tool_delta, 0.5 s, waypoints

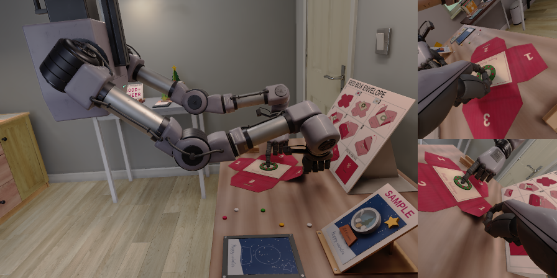R 271 429 769, 5 100 6, 25 -7 97, 0, tips 33 78 95, 26 110 122, 5 40 64, -11 38 59, -27 36 55. L 201 442 991, -1 100 7, 30 -7 95, 0, tips 33 -78 94, 27 -113 120, 5 -40 64, -11 -37 59, -27 -36 55. Base. Camera 456, -3 33 94, 99 10 0

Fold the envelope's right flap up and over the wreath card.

R514509488494499490501t500500501i500502499m500500500r500500500l500500500 L503502512494501498500t500500501i497527506m500500501r500501501l500500500 B500500500
